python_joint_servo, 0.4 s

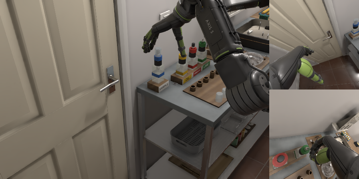R joints 121 51 -122 91 -108 87 -81, 544 -395 205, -1 1 -100, 47 -88 -1, 10, tips 16 33 124, 23 59 125, 6 58 125, -10 43 56, -22 42 51. L joints 131 60 -86 91 92 -97 31, 462 338 442, 0 0 -100, -100 0 0, 96, tips 15 12 123, 21 -106 124, 4 -106 125, -13 -107 122, -28 -104 102. Torso joints 458. Base. Camera 117 1093 831, 45 -71 -54, -86 -51 -4
right.servo_j([2.106, 0.896, -2.137, 1.594, -1.880, 1.522, -1.413])
right.gripper.move(0.010)
right.move_thumb(0.016, 0.033, 0.124)
right.move_index(0.023, 0.059, 0.125)
right.move_middle(0.006, 0.058, 0.125)
right.move_ring(-0.010, 0.043, 0.056)
right.move_little(-0.022, 0.042, 0.051)
left.servo_j([2.285, 1.053, -1.499, 1.586, 1.609, -1.701, 0.540])
left.gripper.move(0.096)
left.move_thumb(0.015, 0.012, 0.123)
left.move_index(0.021, -0.106, 0.124)
left.move_middle(0.004, -0.106, 0.125)
left.move_ring(-0.013, -0.107, 0.122)
left.move_little(-0.028, -0.104, 0.102)
torso.move(0.458)
base.move(0.000, 0.000, 0.000)

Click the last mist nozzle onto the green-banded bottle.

right.servo_j([2.103, 0.888, -2.136, 1.583, -1.882, 1.520, -1.416])
right.gripper.move(0.000)
right.move_thumb(0.016, 0.042, 0.121)
right.move_index(0.023, 0.056, 0.124)
right.move_middle(0.006, 0.054, 0.123)
right.move_little(-0.021, 0.041, 0.051)
